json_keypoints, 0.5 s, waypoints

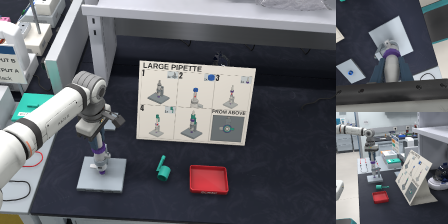R 529 -131 194, 0 0 -100, -97 24 0, 26. Camera -37 -391 977, 68 7 -73, 16 -98 6
{"arm": {"points": [529.2, -130.4, 313.7, 551.7, -136.2, 193.8, 507.0, -125.1, 193.7]}}

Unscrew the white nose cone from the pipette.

{"arm": {"points": [529.7, -129.4, 313.5, 559.5, -136.6, 193.6, 500.1, -122.7, 193.5]}}
